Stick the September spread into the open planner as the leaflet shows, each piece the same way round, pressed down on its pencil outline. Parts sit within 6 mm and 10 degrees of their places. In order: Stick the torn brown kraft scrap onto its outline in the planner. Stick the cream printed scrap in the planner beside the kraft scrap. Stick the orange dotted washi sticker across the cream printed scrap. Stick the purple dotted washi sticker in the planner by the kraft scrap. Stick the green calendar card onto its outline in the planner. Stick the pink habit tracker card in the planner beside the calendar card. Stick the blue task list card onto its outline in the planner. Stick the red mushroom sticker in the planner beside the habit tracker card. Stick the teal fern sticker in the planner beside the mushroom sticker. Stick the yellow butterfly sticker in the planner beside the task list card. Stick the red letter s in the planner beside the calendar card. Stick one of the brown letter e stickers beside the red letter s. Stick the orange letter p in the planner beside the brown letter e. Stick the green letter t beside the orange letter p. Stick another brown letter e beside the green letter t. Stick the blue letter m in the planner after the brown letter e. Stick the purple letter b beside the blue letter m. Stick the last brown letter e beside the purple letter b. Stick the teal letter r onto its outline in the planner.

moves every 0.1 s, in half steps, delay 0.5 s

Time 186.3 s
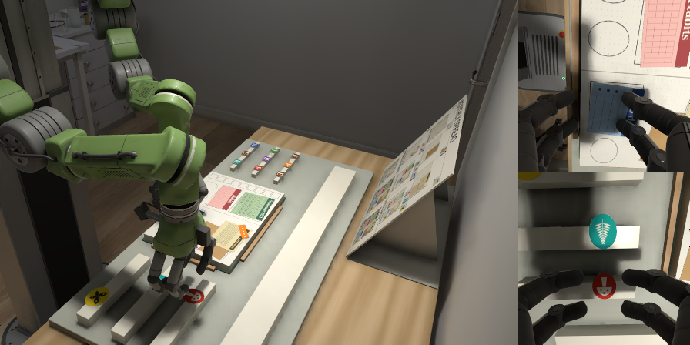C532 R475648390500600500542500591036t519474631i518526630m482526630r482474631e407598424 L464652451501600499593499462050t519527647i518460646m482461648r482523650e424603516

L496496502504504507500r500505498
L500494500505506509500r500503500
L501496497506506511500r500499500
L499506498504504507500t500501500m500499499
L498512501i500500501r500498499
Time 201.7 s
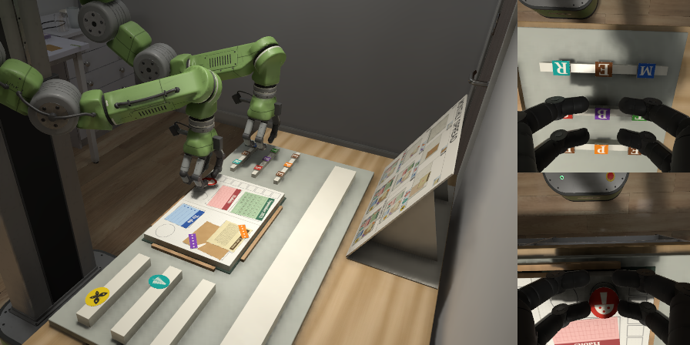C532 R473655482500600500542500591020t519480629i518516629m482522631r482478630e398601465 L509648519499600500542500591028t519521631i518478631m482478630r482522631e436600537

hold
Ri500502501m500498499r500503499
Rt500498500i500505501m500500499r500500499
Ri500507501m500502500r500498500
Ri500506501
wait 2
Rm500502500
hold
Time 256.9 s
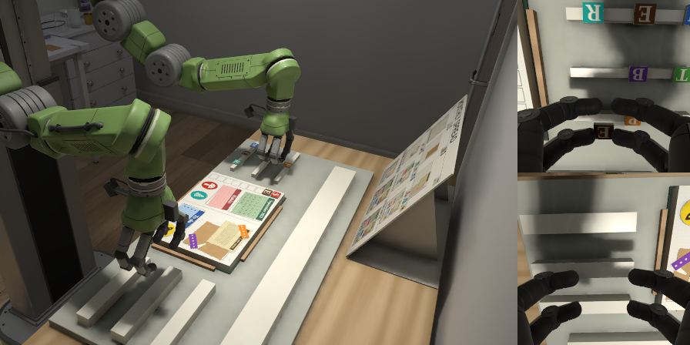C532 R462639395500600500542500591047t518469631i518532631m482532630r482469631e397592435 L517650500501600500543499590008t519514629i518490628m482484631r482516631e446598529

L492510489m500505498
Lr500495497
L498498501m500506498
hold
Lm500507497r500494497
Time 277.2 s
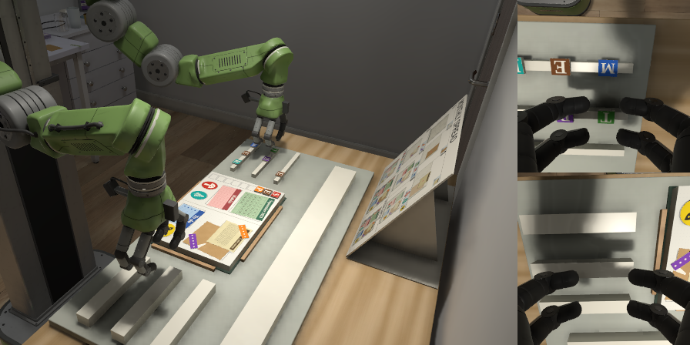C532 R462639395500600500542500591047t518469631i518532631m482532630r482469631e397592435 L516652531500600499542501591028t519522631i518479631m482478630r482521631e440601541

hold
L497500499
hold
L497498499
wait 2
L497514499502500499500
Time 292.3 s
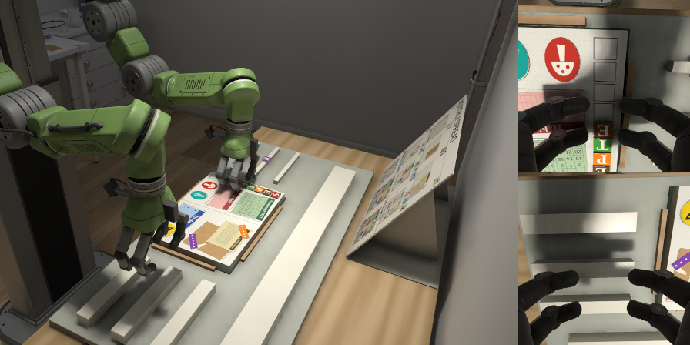C532 R462639395500600500542500591047t518469631i518532631m482532630r482469631e397592435 L495656483500600500542500591028t519522631i518478630m482477631r482523631e432604526

L498508501
hold
hold
hold
L498488505m500499502
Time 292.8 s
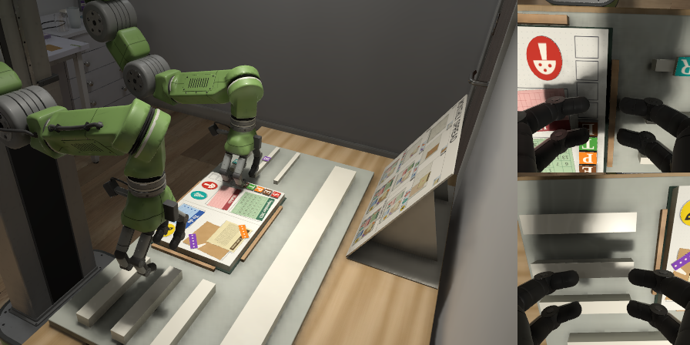C532 R462639395500600500542500591047t518469631i518532631m482532630r482469631e397592435 L497656487500600500542500591028t519522631i518478630m482478631r482522631e432605528

L499474510
L502466524
L503470546
L504480571m500501499
L505494588
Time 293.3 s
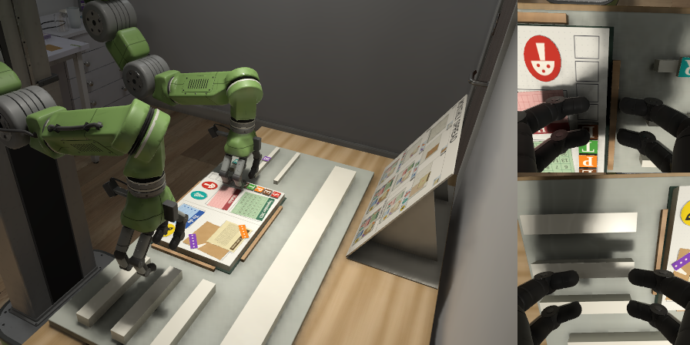C532 R461639395500600500542500591047t518469631i518532631m482532630r482469631e397592435 L497657487500600499542500591028t519522631i518478630m482479629r482522631e432605528

L507500596
L509502600
L509504600
L508504598
L507502596
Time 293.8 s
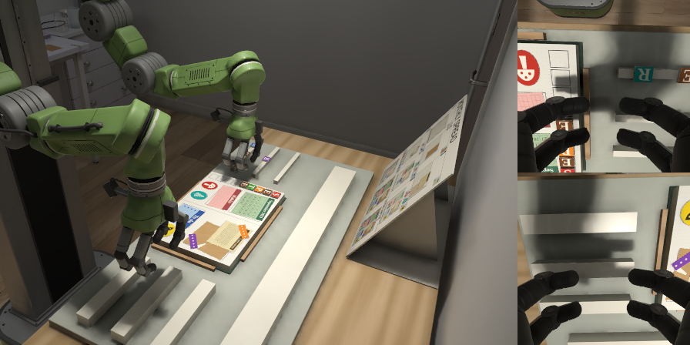C532 R461639395500600500542500591047t518469631i518532631m482532630r482469631e397592435 L498650499500600499542501591027t519522631i518478630m482478631r482522631e430604532

L508502589
L505502568
L503502546
L499500523
hold
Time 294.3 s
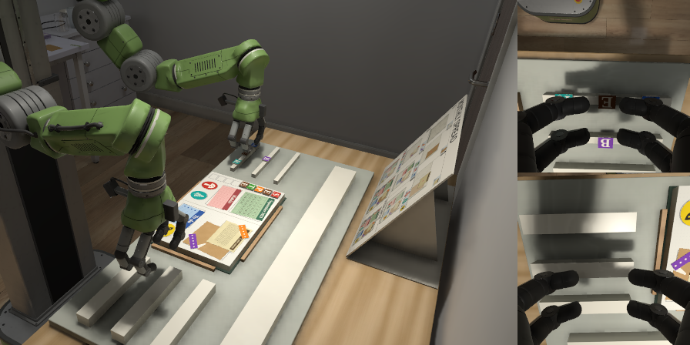C532 R462639395500600500542500591047t518469631i518532631m482532630r482469631e397592435 L500651525500600499542501591027t519522631i518478630m482478630r482522631e426606540

L498498501
hold
L500500500
L499514498
L499528498
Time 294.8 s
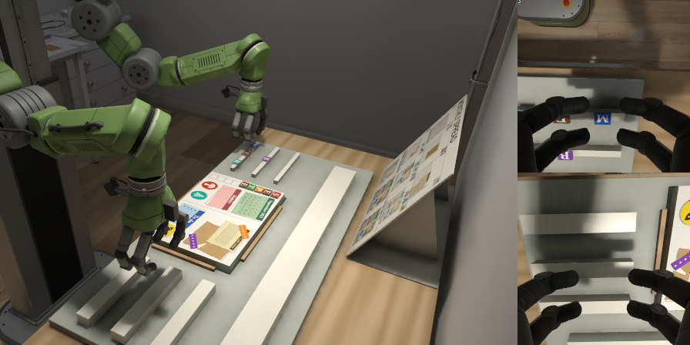C532 R462639395500600500542500591047t518469631i518532631m482532630r482469631e397592435 L501652538500600499542501591027t519522631i518478630m482478630r482522631e426606544

L497530499
L497526499
L497514499
hold
hold
L498500501t500497500i500502500m500503500r500497500
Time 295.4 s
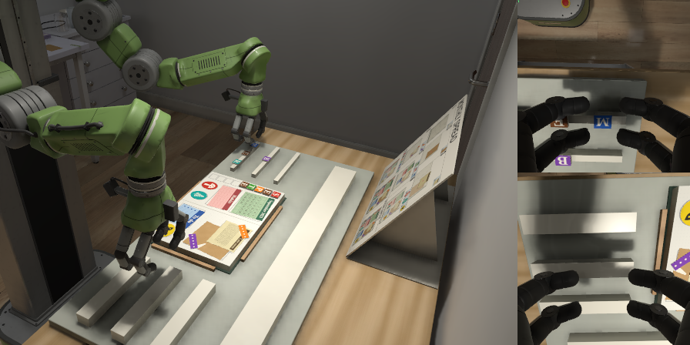C532 R462639395500600500542500591047t518469631i518532631m482532630r482469631e397592435 L501655538500600500542500591027t519522631i518478630m482478630r482522631e426606544

Lt500495500i500504500m500505500r500495500
Lr500495500
L498498501t500497500i500504500m500505500r500495500
Lt500498500i500504501m500504500r500496500
Lt500497500i500504501
Lt500501500i500501500m500501500r500498499
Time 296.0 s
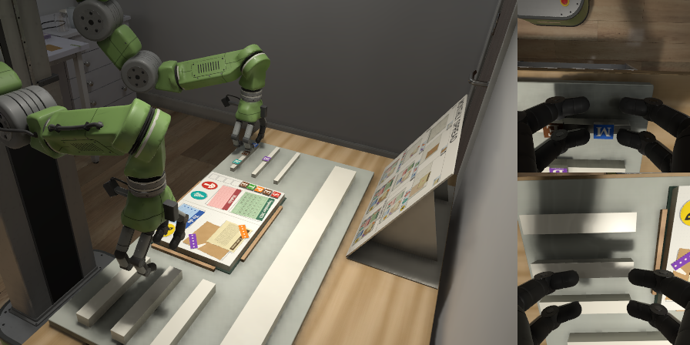C532 R461639395500600500542500591047t518469631i518532631m482532630r482469631e397592435 L501659538500600500542500591027t519521630i518479630m482479630r482521631e425607544

L498498501t500500499i500503498m500504498r500495497
L498492501t500500498i500503497m500505497r500494496
L497484499r500494497
L497468495
L497458486
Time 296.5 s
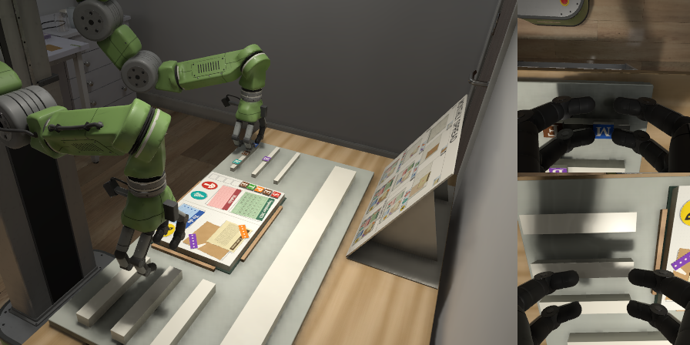C532 R462639395500600500542500591047t518469631i518532631m482532630r482469631e397592435 L501659538500600500542500591017t519516631i518484631m482484631r482516631e425607544

L491466466
L485480444
L481490424
L479496407500500500500
L475500400
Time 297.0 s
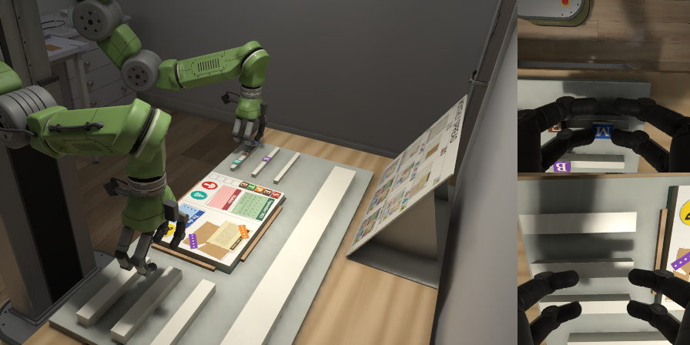C532 R462639395500600500542500591047t518469631i518532631m482532630r482469631e397592435 L501655538500600500542500591012t519515629i518488628m482484631r482516630e425607544

L474500398
L475498400
L476500402
L478500405
L480502413
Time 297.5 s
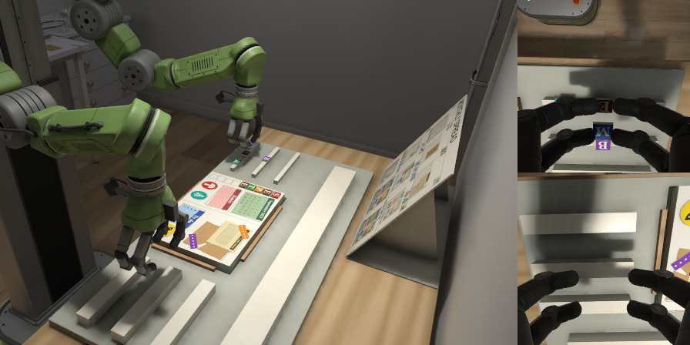C532 R462639395500600500542500591047t518469631i518532631m482532630r482469631e397592435 L498650524500600500542500591011t519515629i518488628m482484631r482516630e425606540

L485508440
L490514469
L496508489
hold
hold
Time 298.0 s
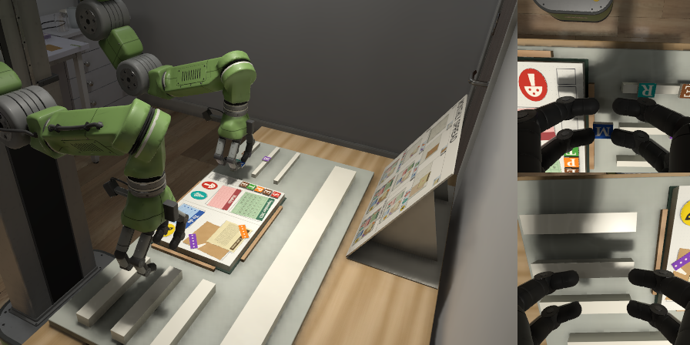C532 R461639395500600500542500591047t518469631i518532631m482532630r482469631e397592435 L492651494500600501542499591011t519515629i518488628m482484631r482516630e427606532

hold
L498500501
L498502501
L498508501
L498518501
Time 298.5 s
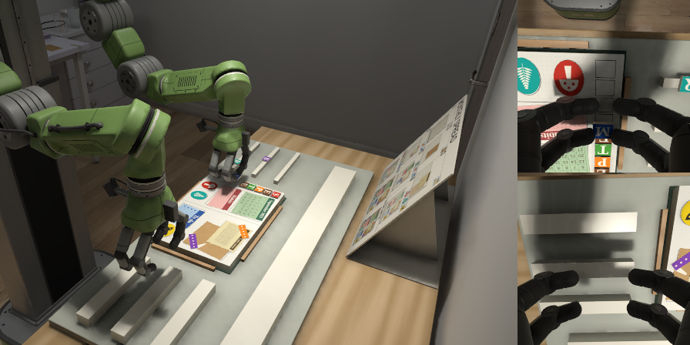C532 R461639395500600500542500591047t518469631i518532631m482532630r482469631e397592435 L490653485500600500542500591011t519515629i518488628m482483631r482516630e428606528

L498524501
L500522500499502498500
L501512502
hold
hold
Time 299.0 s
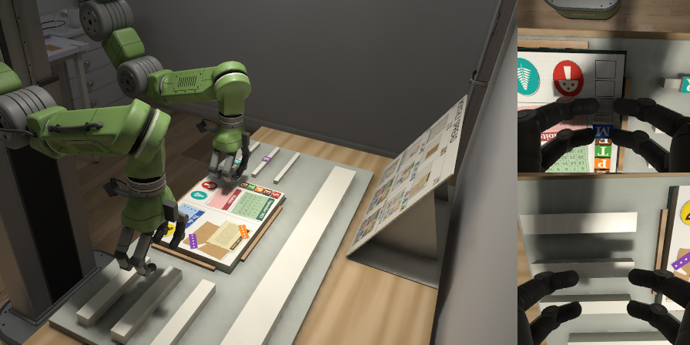C532 R461639395500600500542500591047t518469631i518532631m482532630r482469631e397592435 L490653485500600500542500591011t519515629i518488628m482483631r482516630e428606529

L498504501
Lr500495498
Lt500502501i500498501m500503499r500497499
Lt500504501i500493502m500498500r500502500
Lt500506502i500491503m500495501r500505501
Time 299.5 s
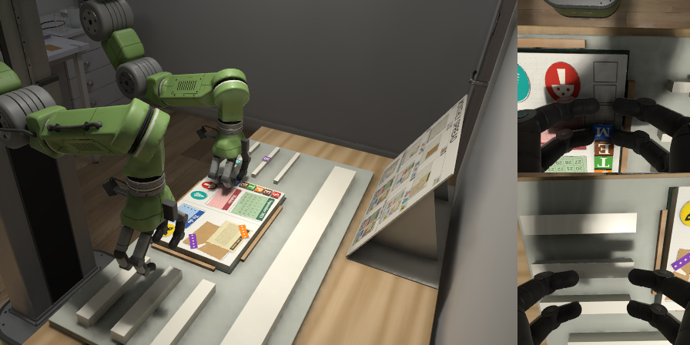C532 R461639395500600500542500591047t518469631i518532631m482532630r482469631e397592435 L490657485501600500543500590011t519515629i518488628m482483630r482516630e427607529

Li500492502m500494501r500506501
Lr500506501
Lt500503501i500496501m500496501
Li500496501r500503501
Lm500497501
L499496503r500502501
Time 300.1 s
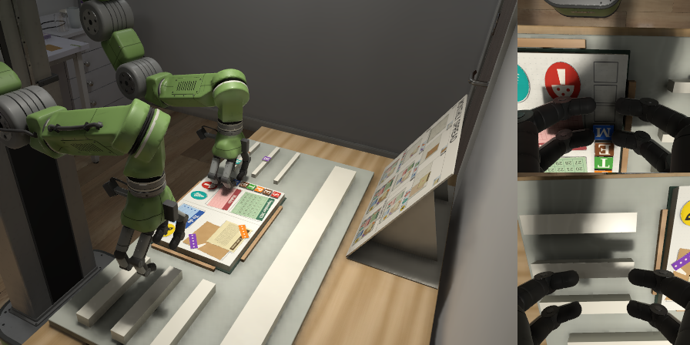C532 R461639395500600500542500591047t518469631i518532631m482532630r482469631e397592435 L490658485501600500543500590020t519519630i518483630m482482630r482517630e427607529

L499490503
L499486503i500500501m500499501r500500501
L499484503t500499500i500501500m500501500r500499500
L504490516
L511498528r500498499
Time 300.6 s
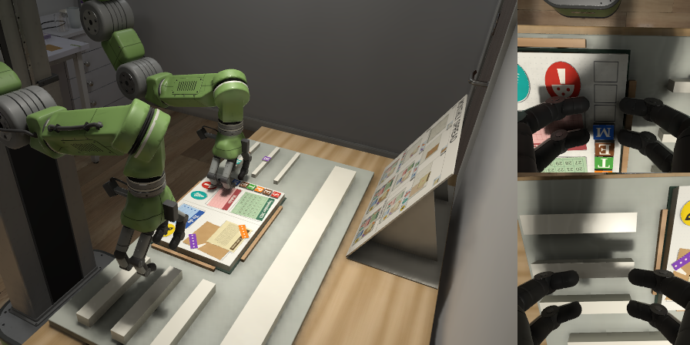C532 R461639395500600500542500591047t518469631i518532631m482532630r482469631e397592435 L490658485501600500543500590028t519522630i518478630m482478630r482523631e427607529

L508504523
L503508510m500501500
L499512503
L498512501
hold
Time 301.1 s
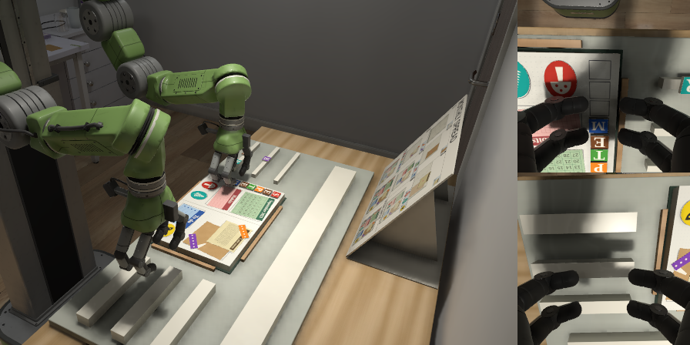C532 R461639395500600500542500591047t518469631i518532631m482532630r482469631e397592435 L491655487501600500543500590029t519522631i518477631m482477631r482523631e427606529

hold
Lm500499502
hold
hold
L500488504m500498503
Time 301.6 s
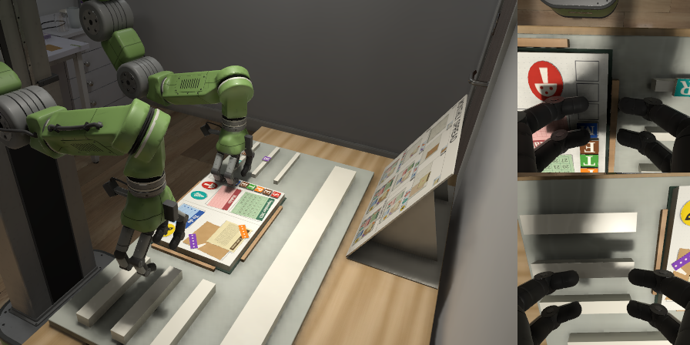C532 R461639395500600500542500591047t518469631i518532631m482532630r482469631e397592435 L492657489501600500543500590028t519522631i518477631m482479629r482522631e427607530

L504472511
L515466528m500499501
L526470547m500501499
L540484569
L550498584
L553504589
L550504584
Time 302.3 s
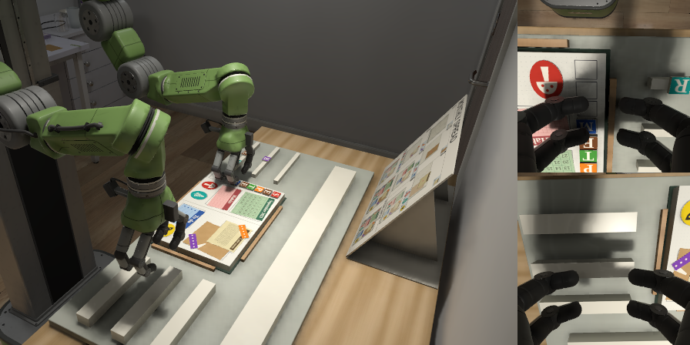C532 R461639395500600500542500591047t518469631i518532631m482532630r482469631e397592435 L492655489501600500543500590028t519522631i518477631m482478631r482522631e428606530

L539502568
L526502547
L512500523
hold
hold
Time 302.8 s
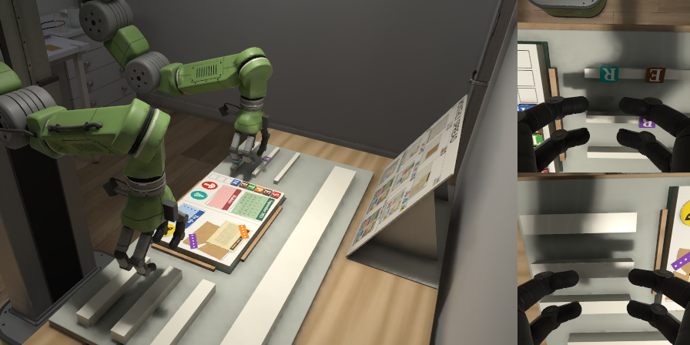C532 R461639395500600500542500591047t518469631i518532631m482532630r482469631e397592435 L503651508500600499543501590028t519522631i518478631m482478631r482522631e432605535

hold
L498498501
L498500501
L498514501500498500500
L498526501
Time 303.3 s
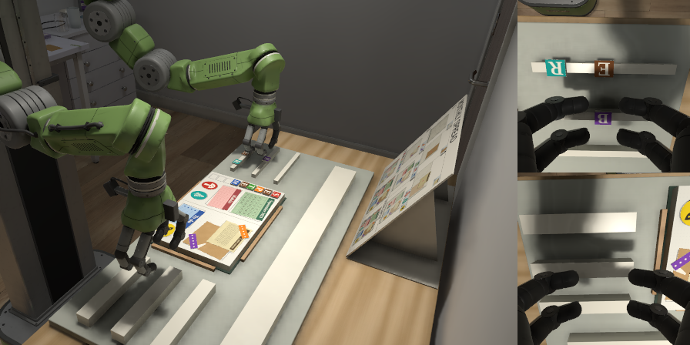C532 R462639395500600500542500591047t518469631i518532631m482532630r482469631e397592435 L510652519500600500543500590028t519522631i518478631m482478631r482522631e436604538

L498530501
L497526499500500500500
L497514499
hold
hold
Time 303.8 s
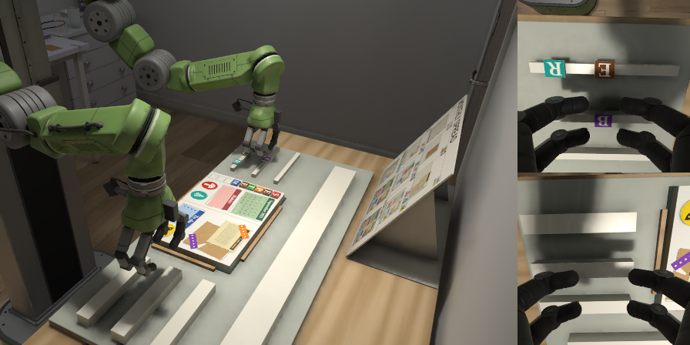C532 R462639395500600500542500591047t518469631i518532631m482532630r482469631e397592435 L510654519500600500542500591028t519522631i518478631m482478631r482522631e436604538

hold
Lt500495500i500505500m500505500r500495500
hold
Li500505500m500505500r500495500
Lt500497500i500505500m500505500r500495500
Li500504500
Lt500498500r500499500
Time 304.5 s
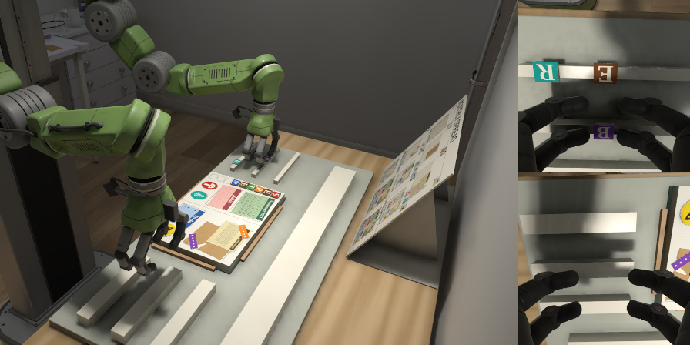C532 R462639395500600500542500591047t518469631i518532631m482532630r482469631e397592435 L510659519500600500542500591028t519522631i518478631m482478631r482522631e435605538

L498500501t500501499i500502498m500503498r500497498
L498500501t500500498i500504497m500505497r500495497
L498494501
L498484501
L496470497i500501500
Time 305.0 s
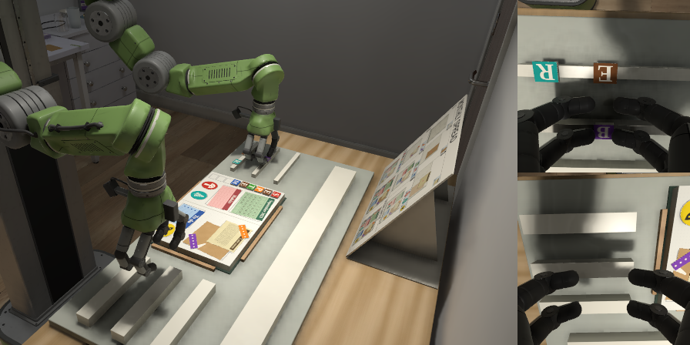C532 R462639395500600500542500591047t518469631i518532631m482532630r482469631e397592435 L510659519500600500542500591015t519516631i518484631m482484631r482516631e435605538

L492460493
L480464479
L468476463
L454488445
L442496431
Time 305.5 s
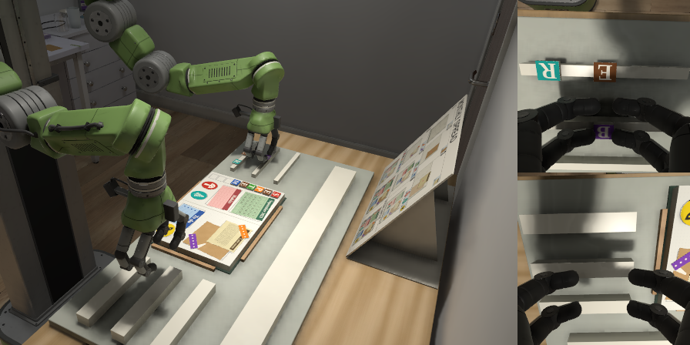C532 R462639395500600500542500591047t518469631i518532631m482532630r482469631e397592435 L510656519500600500542500591010t519515629i518489628m482484631r482516631e435605538

L436500424
L435500422
L438500429
L445504437
L462510455
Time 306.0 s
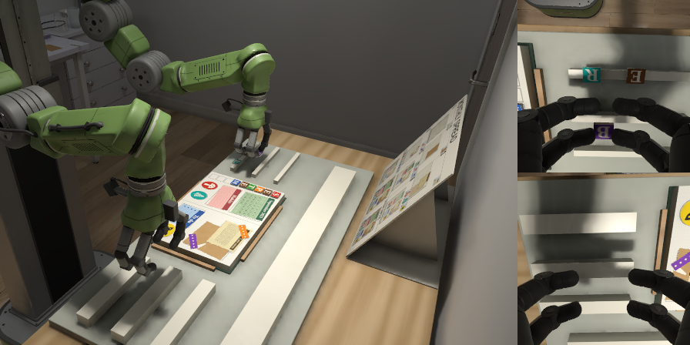C532 R462639395500600500542500591047t518469631i518532631m482532630r482469631e397592435 L502650509501600500542500591010t519515629i518489628m482484631r482516631e432604536

L478514476
L491510491
hold
L498498501
hold
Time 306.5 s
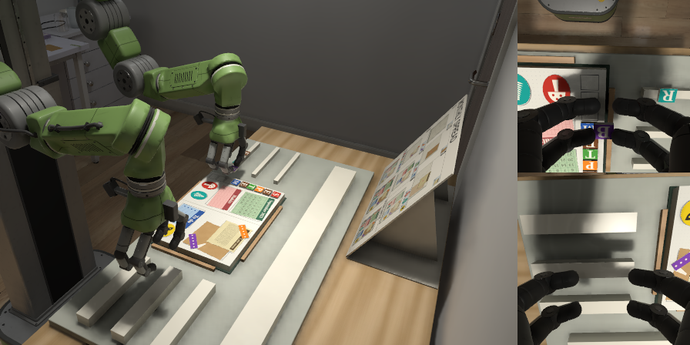C532 R461639395500600500542500591047t518469631i518532631m482532630r482469631e397592435 L487651490501600501542499591010t519515629i518489628m482484631r482516631e425606532

hold
L498508501
L500518500
L500524500
L498522501
L498512501
